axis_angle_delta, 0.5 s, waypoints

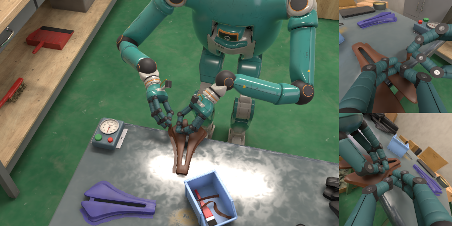R 585 -156 58, 79 53 -31, 59 -55 59, 0, tips 0 -3 145, 12 1 147, -12 3 146. L 589 -107 37, 64 -54 -54, -65 -76 -1, 0, tips 0 5 144, 12 -3 146, -12 -3 143. Camera 1410 85 1089, -63 -18 -75, -25 97 -2

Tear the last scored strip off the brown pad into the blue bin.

right position: 4.6 0.8 5.4; rotation: -0.86 -0.41 0.31 7.1; thumb: 0.0 2.9 -2.0; index: 0.0 -2.4 -1.5; middle: 0.0 -2.3 -1.4
left position: -0.3 0.2 -2.4; rotation: 0.35 0.93 0.13 2.4; thumb: 0.0 -0.1 -0.1; index: 0.0 0.0 0.0; middle: 0.0 -0.3 0.2
